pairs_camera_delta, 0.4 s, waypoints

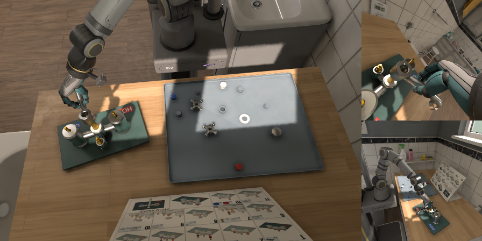R -307 -55 708, 7 47 88, -91 39 -13, 13, tips 12 26 104, 20 52 105, 5 52 105. Base. Camera 1600, -3 -41 -91

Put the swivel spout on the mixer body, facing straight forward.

position x=+0 y=+3 z=+11 rotation rx=-4.0 ry=+1.7 rz=-0.3 grip=-12 thumb thumb_x=+4 thumb_y=+26 thumb_z=-11 index index_x=-2 index_y=-15 index_z=-6 middle middle_x=-1 middle_y=-13 middle_z=-7 | base forward=+0 left=+0 turn_left=+0.0
